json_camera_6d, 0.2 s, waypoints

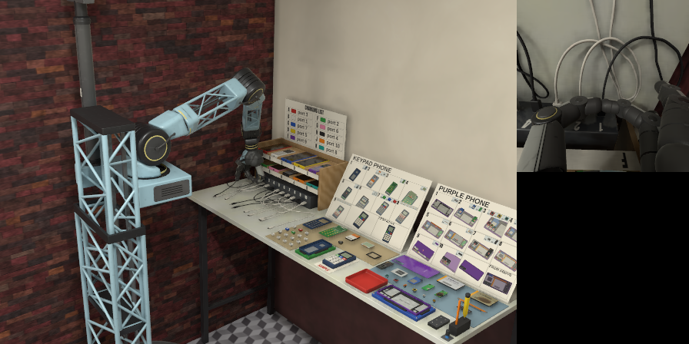R -21 47 2904, 7 90 43, -65 -29 70, 0, tips 0 -12 158, 30 96 176, 0 6 159, -30 96 175. Camera 1063, 1 -94 -34
{"arm": {"position": [-0.021, 0.047, 2.904], "rotation": [-0.759, 0.324, -0.565, -0.648, -0.289, 0.705], "gripper": 0.000, "thumb": [0.000, -0.012, 0.158], "index": [0.030, 0.096, 0.176], "middle": [0.000, 0.006, 0.159], "ring": [-0.030, 0.096, 0.175]}}

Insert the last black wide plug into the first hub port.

{"arm": {"position": [-0.014, 0.043, 2.911], "rotation": [-0.755, 0.332, -0.565, -0.652, -0.289, 0.701], "gripper": 0.000, "thumb": [0.000, -0.009, 0.157], "index": [0.030, 0.102, 0.173], "middle": [0.000, 0.003, 0.158], "ring": [-0.030, 0.102, 0.172]}}
